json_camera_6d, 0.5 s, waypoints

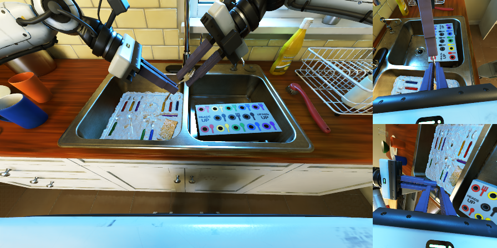R -3 -135 367, -70 53 48, 70 33 64, 26. L -42 -112 386, 70 34 63, 18 77 -61, 7. Base. Head 0 52. Camera 489, 0 -61 -79
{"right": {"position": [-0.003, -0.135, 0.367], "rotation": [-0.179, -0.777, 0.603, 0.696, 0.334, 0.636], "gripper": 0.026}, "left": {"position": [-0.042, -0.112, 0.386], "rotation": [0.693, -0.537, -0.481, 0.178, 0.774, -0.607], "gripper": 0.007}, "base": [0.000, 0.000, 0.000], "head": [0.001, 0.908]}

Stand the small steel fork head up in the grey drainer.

{"right": {"position": [-0.003, -0.135, 0.367], "rotation": [-0.179, -0.777, 0.603, 0.697, 0.333, 0.636], "gripper": 0.000}, "left": {"position": [-0.042, -0.113, 0.386], "rotation": [0.693, -0.537, -0.481, 0.178, 0.774, -0.608], "gripper": 0.000}, "base": [0.000, 0.000, 0.000], "head": [0.001, 0.908]}
